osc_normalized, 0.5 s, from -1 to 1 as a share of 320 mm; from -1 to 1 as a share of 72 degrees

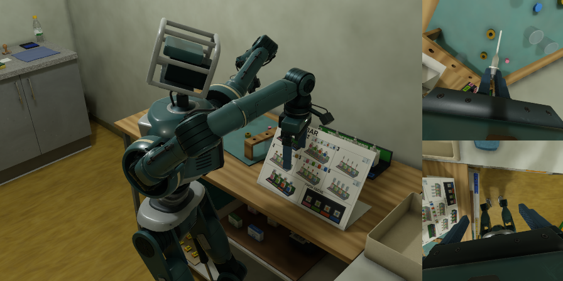R 413 -49 446, 0 0 -100, 0 -100 0, 110. L -31 709 189, 25 6 -97, -20 98 0, 11. Base. Camera 715 -1022 1073, -43 75 -50, 88 48 -4

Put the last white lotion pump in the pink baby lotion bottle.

[0.000, 0.000, 0.000, 0.000, 0.000, 0.000, -1.00, 0.487, 0.047, 0.107, 0.102, -0.327, 0.129, 1.00, 0.000, 0.000, 0.000]
